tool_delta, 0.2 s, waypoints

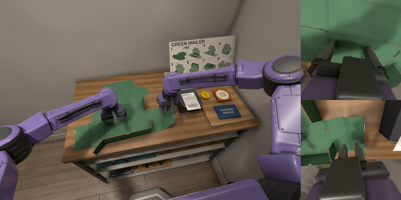R 76 620 412, -8 100 -2, 96 8 26, 26. L -185 683 387, 0 100 0, 97 0 26, 94. Base. Head -12 52. Camera 1478, 0 79 62, 100 0 0

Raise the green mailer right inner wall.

R502528487516499500510 L499500513500500500500 B500500500
